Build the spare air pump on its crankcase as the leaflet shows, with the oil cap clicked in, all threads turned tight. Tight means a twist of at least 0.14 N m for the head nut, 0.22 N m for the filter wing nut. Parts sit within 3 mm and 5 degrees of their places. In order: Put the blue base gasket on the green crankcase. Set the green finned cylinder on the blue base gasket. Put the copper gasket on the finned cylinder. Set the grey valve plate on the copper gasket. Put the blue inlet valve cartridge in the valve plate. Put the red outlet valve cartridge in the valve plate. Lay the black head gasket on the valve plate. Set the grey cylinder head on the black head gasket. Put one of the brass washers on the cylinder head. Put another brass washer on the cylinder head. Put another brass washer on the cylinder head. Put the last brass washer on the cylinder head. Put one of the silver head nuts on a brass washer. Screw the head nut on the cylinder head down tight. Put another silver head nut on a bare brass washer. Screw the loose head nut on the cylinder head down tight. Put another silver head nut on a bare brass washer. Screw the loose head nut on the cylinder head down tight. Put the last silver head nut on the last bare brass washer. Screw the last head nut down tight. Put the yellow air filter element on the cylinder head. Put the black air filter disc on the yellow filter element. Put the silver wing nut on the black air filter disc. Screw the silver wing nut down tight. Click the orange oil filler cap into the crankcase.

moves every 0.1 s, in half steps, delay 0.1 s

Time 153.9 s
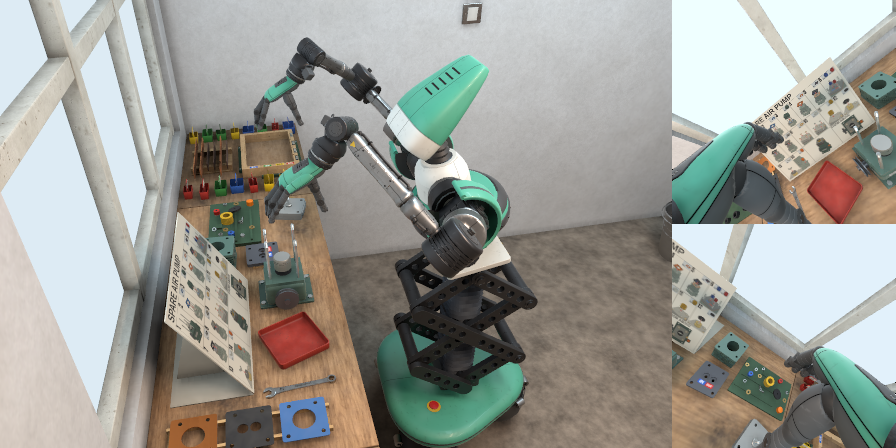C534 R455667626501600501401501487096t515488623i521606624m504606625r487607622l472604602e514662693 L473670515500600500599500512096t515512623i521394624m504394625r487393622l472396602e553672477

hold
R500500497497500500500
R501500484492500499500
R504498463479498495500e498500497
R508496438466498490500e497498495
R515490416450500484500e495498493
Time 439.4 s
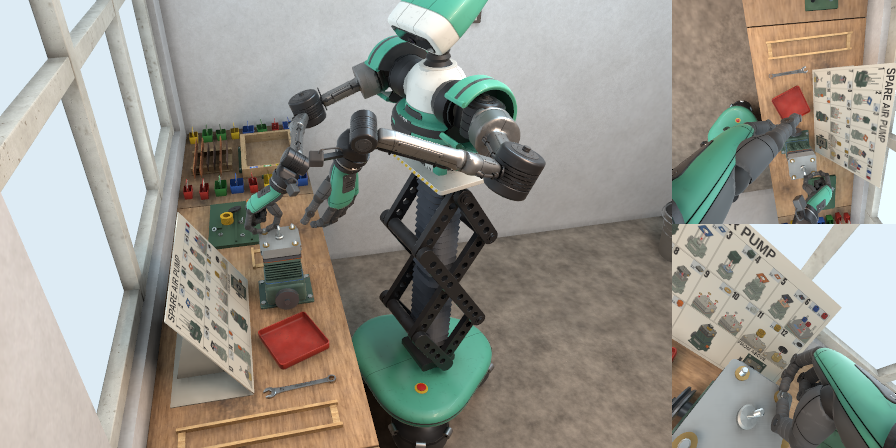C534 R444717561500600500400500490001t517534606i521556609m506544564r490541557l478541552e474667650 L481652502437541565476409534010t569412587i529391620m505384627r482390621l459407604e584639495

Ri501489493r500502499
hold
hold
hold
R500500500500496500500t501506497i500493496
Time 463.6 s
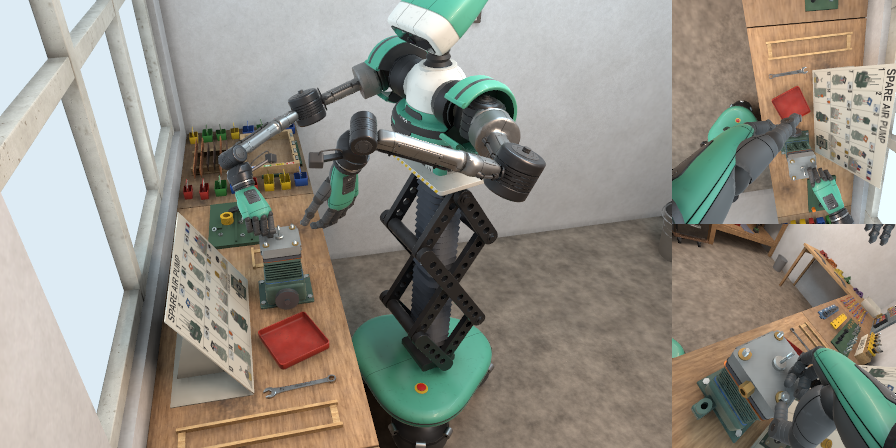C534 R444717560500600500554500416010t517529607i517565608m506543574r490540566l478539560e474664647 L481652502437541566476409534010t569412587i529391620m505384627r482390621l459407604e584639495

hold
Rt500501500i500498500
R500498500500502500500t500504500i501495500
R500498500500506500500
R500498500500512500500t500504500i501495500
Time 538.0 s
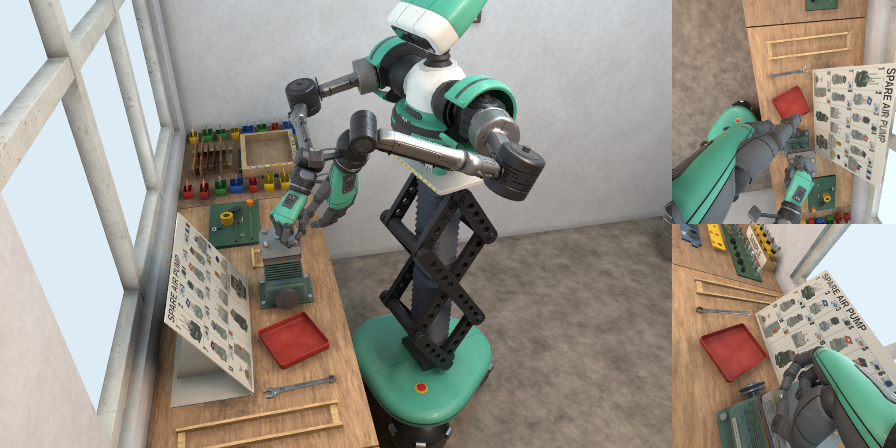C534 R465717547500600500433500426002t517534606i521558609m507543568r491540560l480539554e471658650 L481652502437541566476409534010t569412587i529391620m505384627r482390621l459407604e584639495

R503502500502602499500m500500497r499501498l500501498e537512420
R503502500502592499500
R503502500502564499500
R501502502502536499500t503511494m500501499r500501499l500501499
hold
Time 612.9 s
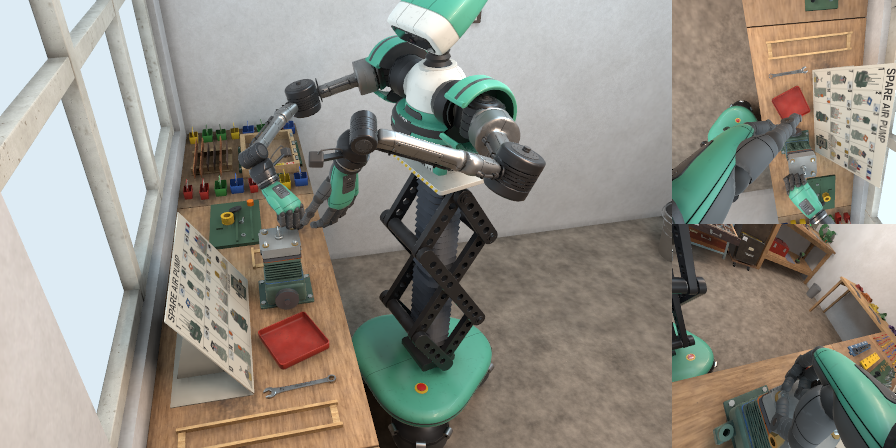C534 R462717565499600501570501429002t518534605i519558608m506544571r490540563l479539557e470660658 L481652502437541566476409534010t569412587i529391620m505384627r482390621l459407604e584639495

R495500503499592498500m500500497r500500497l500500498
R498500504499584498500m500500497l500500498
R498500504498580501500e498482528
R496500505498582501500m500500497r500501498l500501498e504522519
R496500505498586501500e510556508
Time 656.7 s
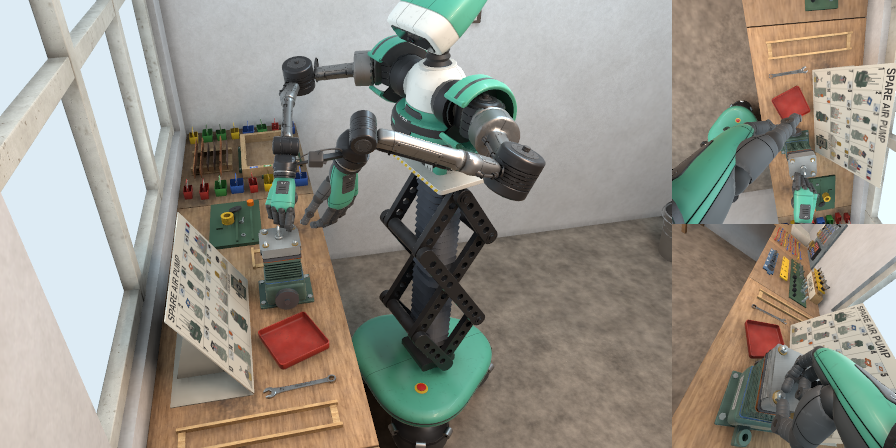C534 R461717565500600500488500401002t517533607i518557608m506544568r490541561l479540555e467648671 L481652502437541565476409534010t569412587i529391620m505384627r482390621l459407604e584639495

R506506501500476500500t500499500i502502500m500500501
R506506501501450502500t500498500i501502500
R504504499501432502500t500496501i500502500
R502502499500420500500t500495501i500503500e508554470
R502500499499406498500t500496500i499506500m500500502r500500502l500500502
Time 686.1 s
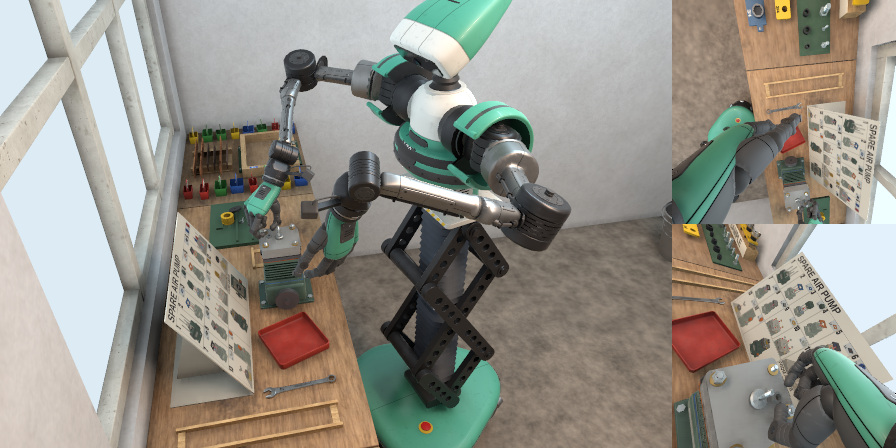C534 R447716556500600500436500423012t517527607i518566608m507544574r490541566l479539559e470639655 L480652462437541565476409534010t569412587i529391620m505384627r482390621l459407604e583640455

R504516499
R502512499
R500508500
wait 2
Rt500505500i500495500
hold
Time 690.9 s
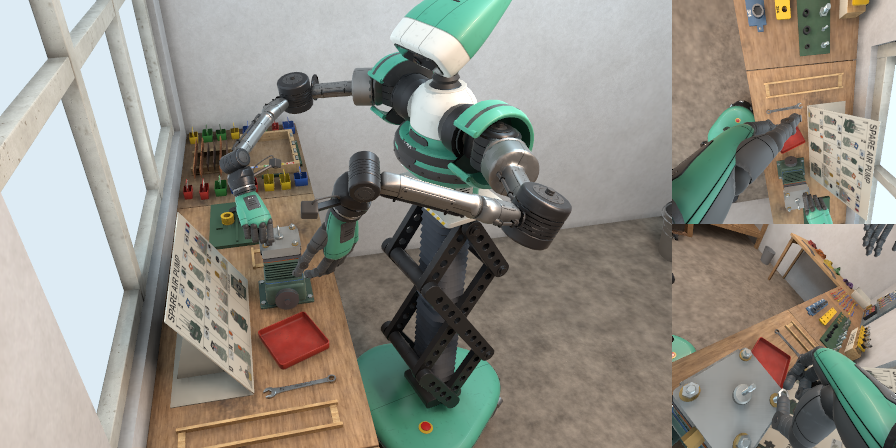C534 R446714545501600500551500414001t518537606i518561607m507544568r490541561l479541554e466649638 L480653462437541565476409534010t569412587i529391620m505384627r482390621l459407604e583640455

hold
hold
hold
hold
R512500504501488502500
R523498506501478502500
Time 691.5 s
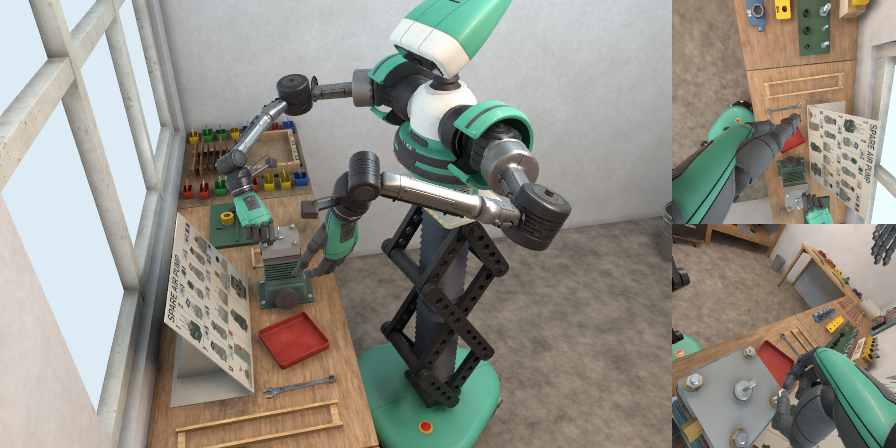C534 R446714545501600500554499416001t518537606i518561607m507544568r490541561l479541554e466650637 L480652462437541565476409534010t569412587i529391620m505384627r482390621l459407604e583640455

R529500507500472500500
R529506507500474500500
R518514505500484500500
R507518503
R500516500500498500500
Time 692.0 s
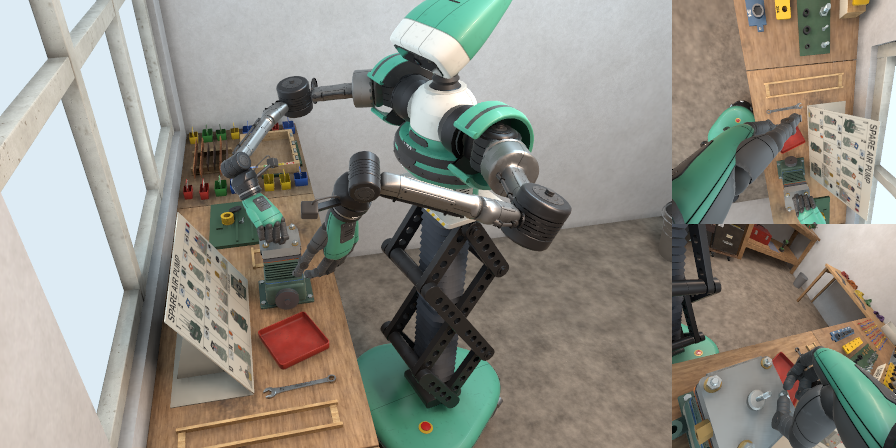C534 R452716547500600500570500429001t518537606i518561607m507544568r490541561l479541554e466652635 L480652462437541565476409534010t569412587i529391620m505384627r482390621l459407604e583640455

R500512500
hold
R500502500
R500500500i500499500l500499501
Rt500499501i500499501m499500506r500499506l500498505
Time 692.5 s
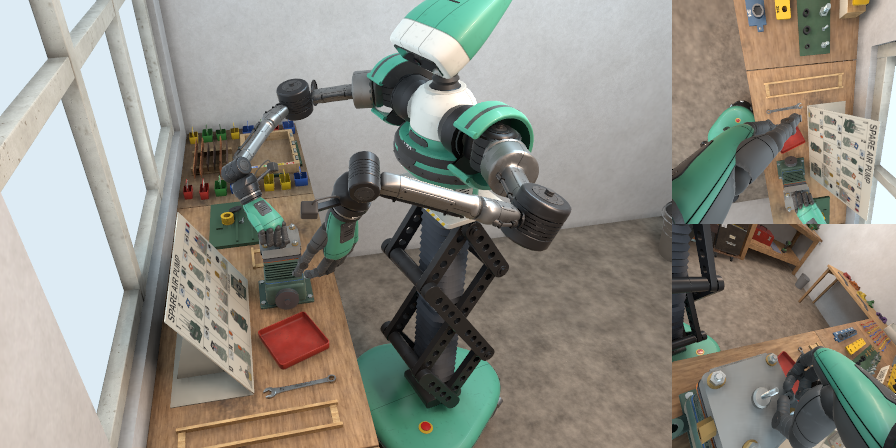C534 R452718547500600500570500429000t518537605i518561607m507544568r490541561l479541554e466652635 L480652462437541565476409534010t569412587i529391620m505384627r482390621l459407604e583640455

Rt500502501i501496501
Ri501496501
Rt500503500i501495500
Ri500494500
Rt500503500i500494499
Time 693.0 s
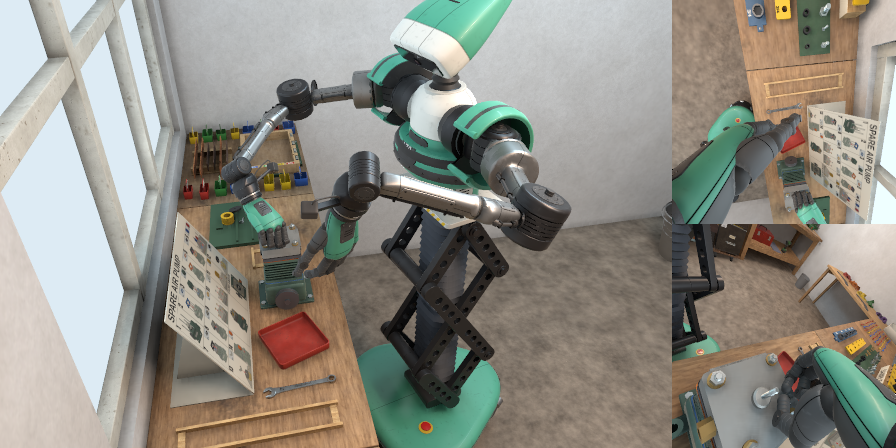C534 R452718547500600500570500429000t518539606i519556608m506543574r490540566l479539559e466652635 L480652462437541565476409534010t569412587i529391620m505384627r482390621l459407604e583640455

hold
Rt500503500
Rt500499499i500499499
Rt500495500i500503500
Rt500490500i499510499
Rt500488501i499513499
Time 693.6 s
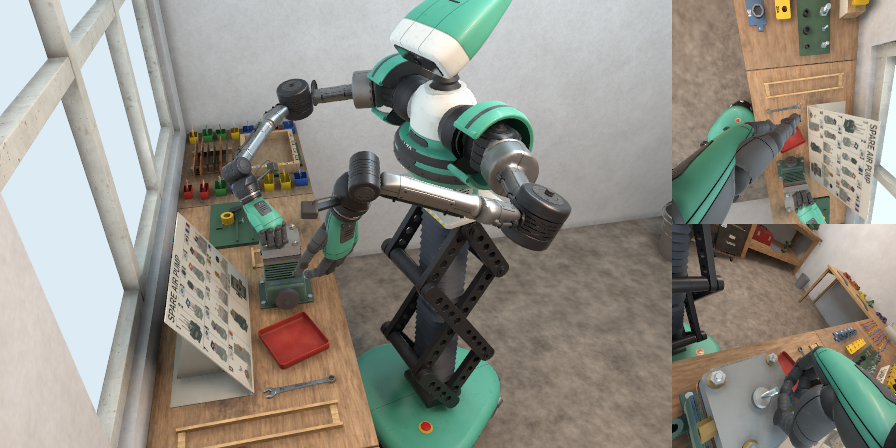C534 R452718547500600500570500429000t518538606i519554608m506543574r490540566l479539559e466652635 L480652462437541565476409534010t569412587i529391620m505384627r482390621l459407604e583640455

hold
Rt500495500i499505500
hold
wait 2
R500496500
R500492500
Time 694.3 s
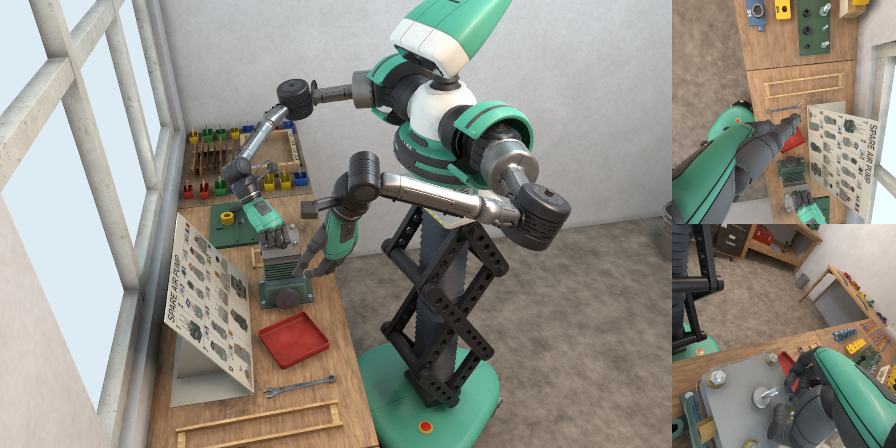C534 R452718547500600500570500429013t518527607i517566607m506544574r490540566l479539559e466652635 L480652462437541565476409534010t569412587i529391620m505384627r482390621l459407604e583640455

R500486500
R501480502
R501480502e498486501
R500482500
hold
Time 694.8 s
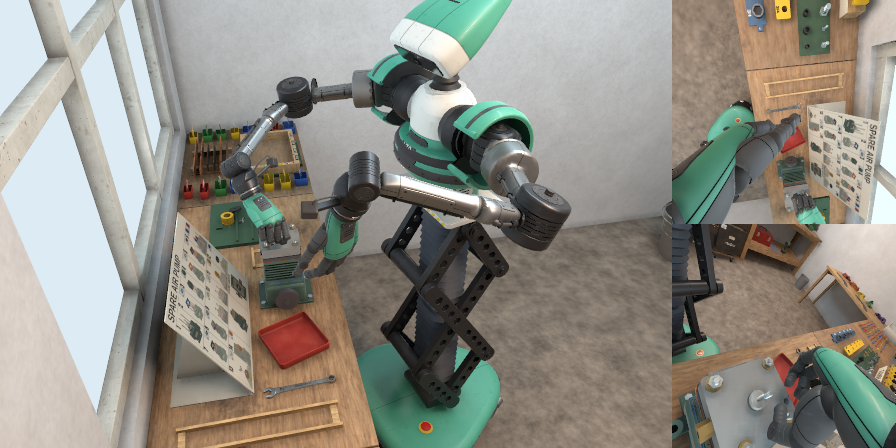C534 R452714547500600500570500429013t518527607i517566607m506544574r490540566l479539559e466650636 L480652462437541565476409534010t569412587i529391620m505384627r482390621l459407604e583639455

hold
hold
R495504493500508500500t500502499
R492508489500516500500t500503499i500498499m500500499r500500499
R493510490500516500500t500502500i500498500m500500501
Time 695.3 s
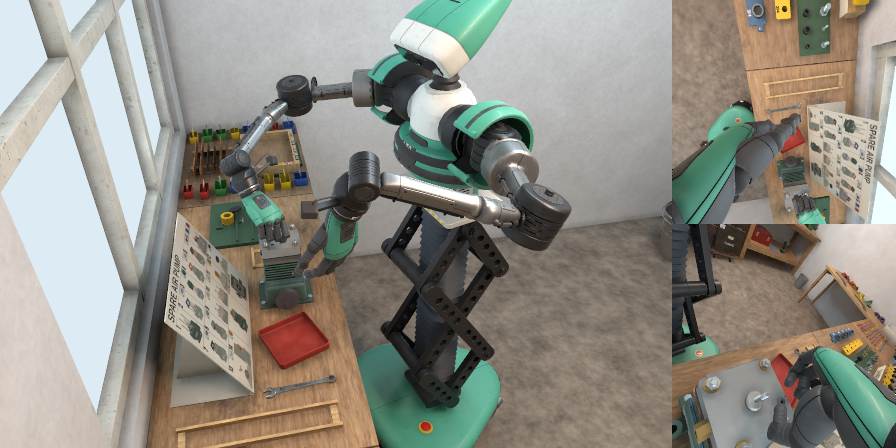C534 R452714546500600500567500426012t518528606i517566607m506544574r490540566l479539559e466650635 L480652462437541565476409534010t569412587i529391620m505384627r482390621l459407604e583639455

R497512495500510500500t500501500m501500500
R499514498t500503499i500497499m500500497r500500497l501501498
R500514500t500499500i500499500m500500501r500500501l500501500
R500510500t500502499i500497499m500500499r500500499l500500499
Rt500499501i500501501m500500502r500500502l500500502
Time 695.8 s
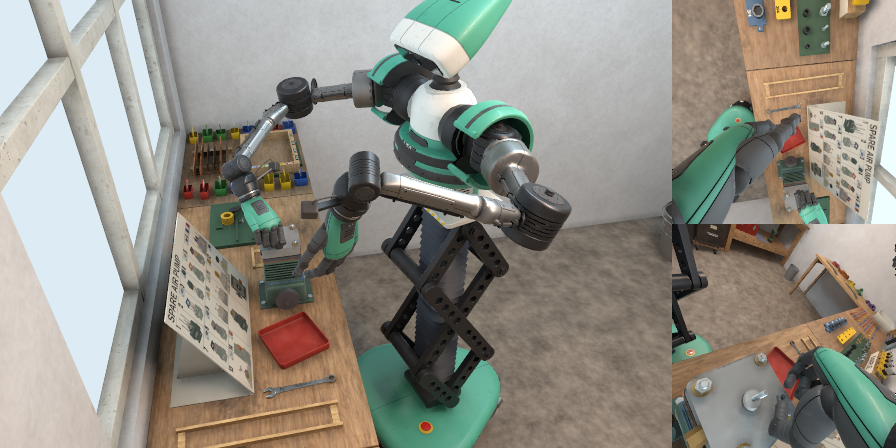C534 R451717545500600500563500422008t518531606i518563607m506543572r490540564l479539558e466651635 L480652462437541565476409534010t569412587i529391620m505384627r482390621l459407604e583639455

hold
hold
Rt500502500i500497500
Rt500505500i500495500
hold
Ri501495500
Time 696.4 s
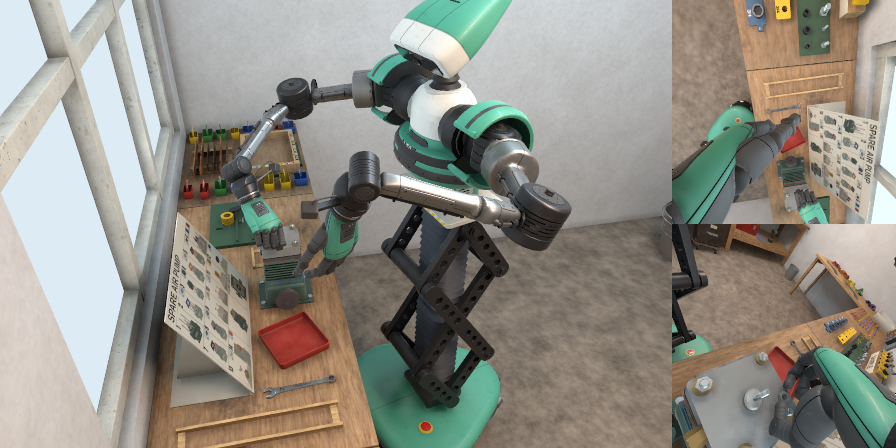C534 R451717545500600500563500422004t518533606i518561608m506543574r490540566l479539560e466652635 L480652462437541565476409534010t569412587i529391620m505384627r482390621l459407604e583639455

Ri501495500
Ri501497500
Rt500499499i500498499r500500499l500500499
Rt500502498i500497498m500500497r500500497l500500497
hold
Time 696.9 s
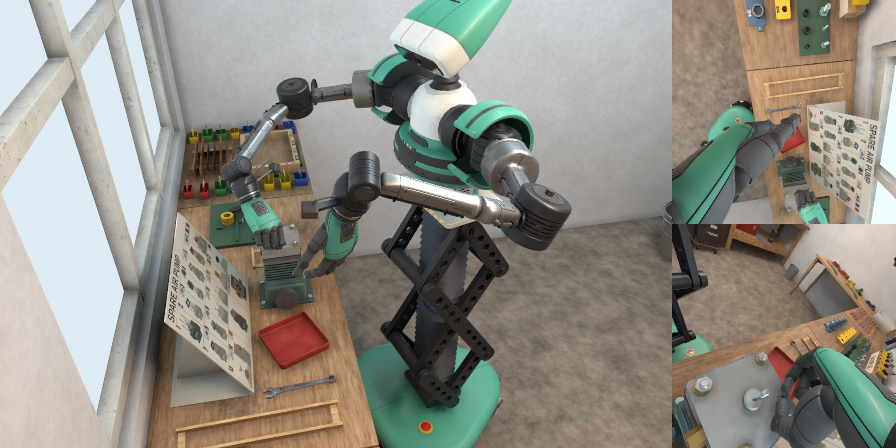C534 R451717545500600500563500422002t518534606i519558608m506543574r490540566l479539559e466652635 L480652462437541565476409534010t569412587i529391620m505384627r482390621l459407604e583639455

Rt501505498i501496498m500500497r500500497l501500497
Rm500500497r500500497l501501498
Rm500500497l501501498
Rt500504498m500500497r499500497l500500498
Rm500500497l500500498
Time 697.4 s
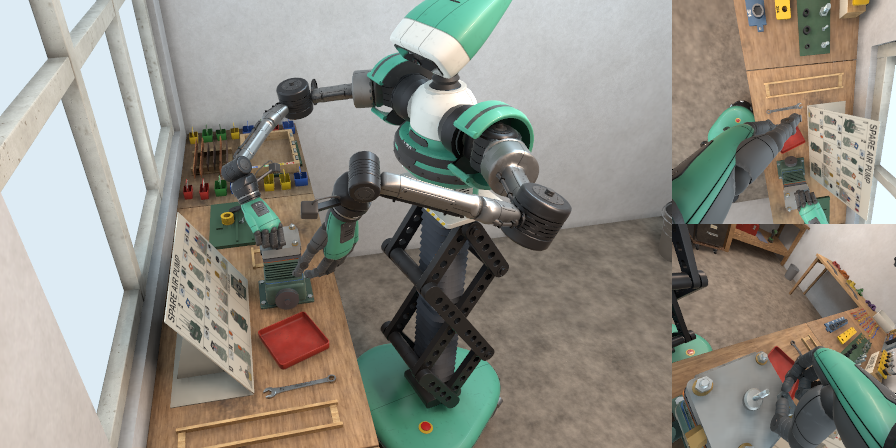C534 R451717545500600500563500422002t518534606i519558608m506543568r490540561l479540555e466652635 L480652462437541565476409534010t569412587i529391620m505384627r482390621l459407604e583639455

hold
Rm500501498r500501498l500501498
R505498504500496500500
R507496507500490500500
R508494511500486500500
R508492511500486500500m500500499r500502499
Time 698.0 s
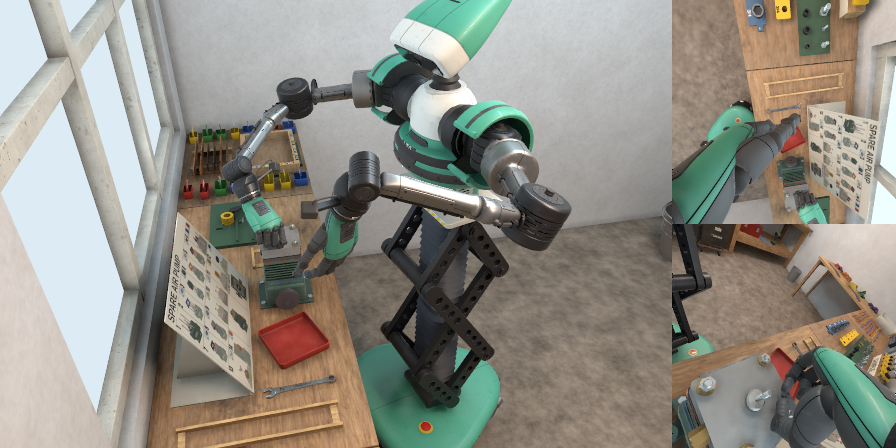C534 R452717545500600500566500424002t518534606i519558608m506544565r490541558l478541553e466652635 L480652462437541565476409534010t569412587i529391620m505384627r482390621l459407604e583639455

R507494507
hold
hold
hold
R497488500
R494476499e498486497
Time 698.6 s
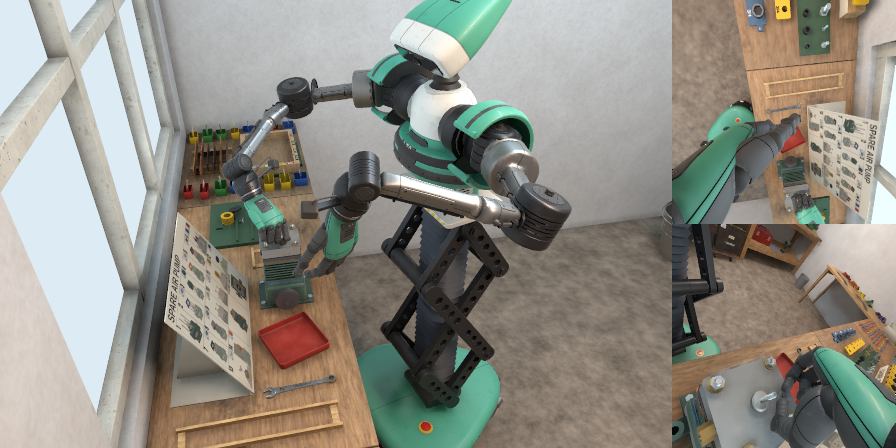C534 R453716547500600500570500429002t518534606i519558608m506544565r490543557l478541552e466651636 L480652462437541565476409534010t569412587i529391620m505384627r482390621l459407604e583639455

R485482496e499488491
R477494494e499498484
R473500492e498502477
R474502494
R485500496
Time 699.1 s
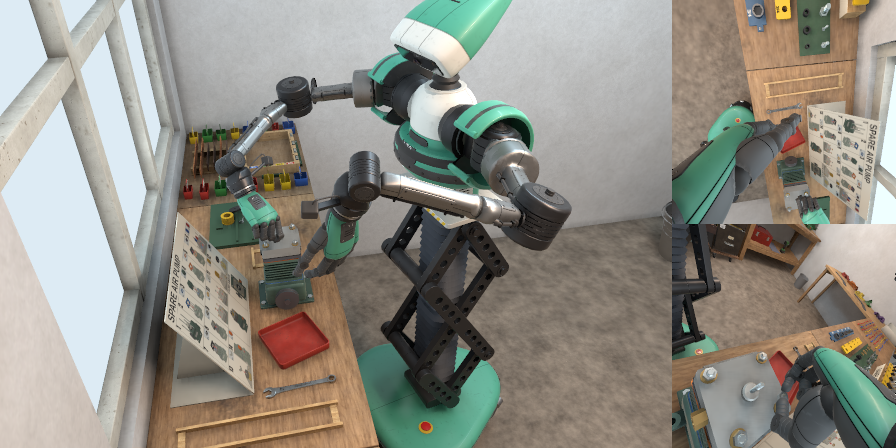C534 R448713546500600500570500429002t518534606i519558608m506544565r490543557l478541552e466650632 L480652462437541565476409534010t569412587i529391620m505384627r482390621l459407604e583639455

hold
hold
R500500500
R497502500
R498504501
